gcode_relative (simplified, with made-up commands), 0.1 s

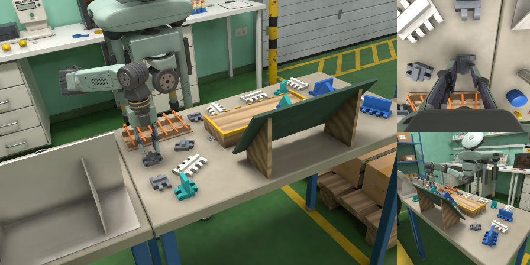R 605 -178 898, 0 0 -100, -4 -100 0, 32. Base. Camera 1515 -328 1462, -81 29 -51, 39 91 -10

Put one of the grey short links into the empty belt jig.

G91 G1 X0.1 Y-0.2 Z-3.9
